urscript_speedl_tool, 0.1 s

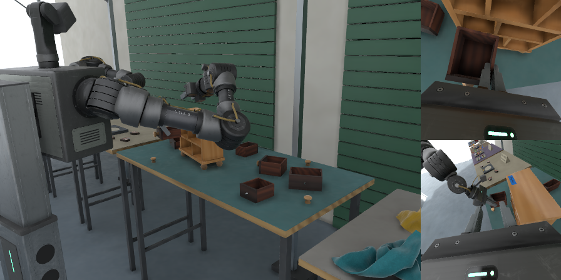R -100 223 1453, -52 38 76, 85 13 51, 38. L -219 414 1597, 50 84 21, 40 0 -92, 5. Base. Camera 574, -1 27 96, 100 3 0

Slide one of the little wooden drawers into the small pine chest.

speedl(in_tool([0.029, 0.171, 0.227, -0.56, -0.36, 0.14]), a=5) # right
rq_move(209) # right
speedl(in_tool([0.049, -0.009, 0.053, 0.02, -0.01, -0.08]), a=5) # left
rq_move(255) # left
set_base([0.000, 0.000, 0.00])
